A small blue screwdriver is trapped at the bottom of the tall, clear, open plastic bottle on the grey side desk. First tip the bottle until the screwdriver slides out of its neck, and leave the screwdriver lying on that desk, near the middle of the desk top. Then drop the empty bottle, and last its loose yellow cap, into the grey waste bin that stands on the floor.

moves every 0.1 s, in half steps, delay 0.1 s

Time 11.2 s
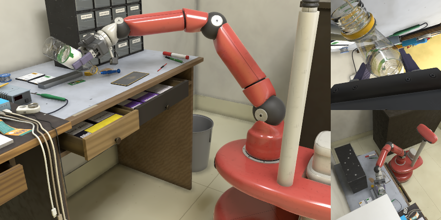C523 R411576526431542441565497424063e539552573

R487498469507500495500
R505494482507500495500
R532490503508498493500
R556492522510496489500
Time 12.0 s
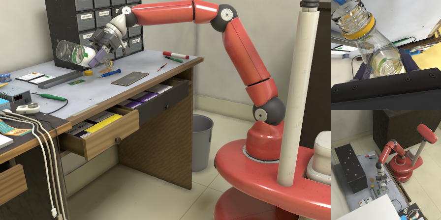C523 R427575531441560445568500427063e547545566

R610500570515492483500
R610502570513492484500
R610502570513492484500
R612500571515492483500
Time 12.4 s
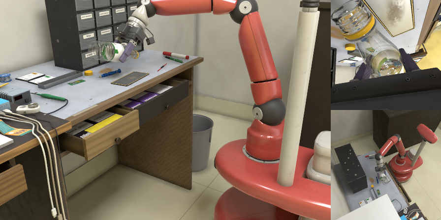C523 R451576546452571449571499430063e564537563

R612500571515492483500
R609500572514492485500
R609502572514492485500
R611500573515492483500
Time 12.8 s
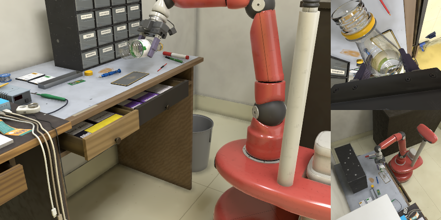C523 R474576561463582456575499434063e575532554

R611500573515492483500
R611500573514492485500
R611500573513492484500
R613500574514492482500
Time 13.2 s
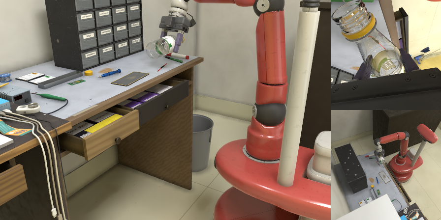C523 R498577577475590464578497438063e580531544

R612500575515492483500
R610498575514492485506
R610500575514492485500
R610502575517492484500
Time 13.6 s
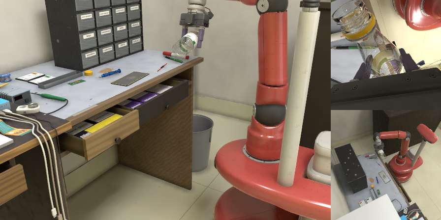C523 R522577593487595472581494442063e581530540

R602510577518490482500
R593524582519488481500
R581540587521484477500
R573552589524482476500
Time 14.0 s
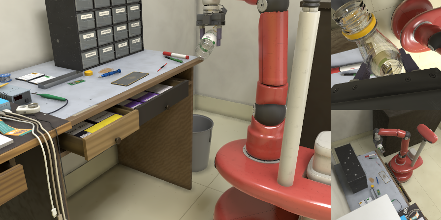C523 R543581610502599485584490447063e582530542

R562566593524478474500
R556572596525476473500
R553574599528476472500
R551574598528476472500
